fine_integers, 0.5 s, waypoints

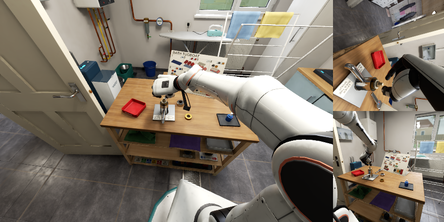R 513 428 169, 54 22 -81, -31 95 5, 10, tips 21 44 176, 25 88 178, 6 62 106, -14 57 94, -30 56 85. Base. Camera 13 189 647, 61 27 -74, 40 -92 0
51292,42824,16922,-3768,25011,1857,1039,2104,4359,17623,2492,8837,17768,639,6218,10565,-1386,5682,9433,-2976,5574,8494,0,0,0

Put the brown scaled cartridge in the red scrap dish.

52066,43095,14544,-3770,25008,1855,0,2103,4959,17623,2584,8154,17773,643,6178,10553,-1393,5684,9437,-2985,5561,8503,18,-8,-4
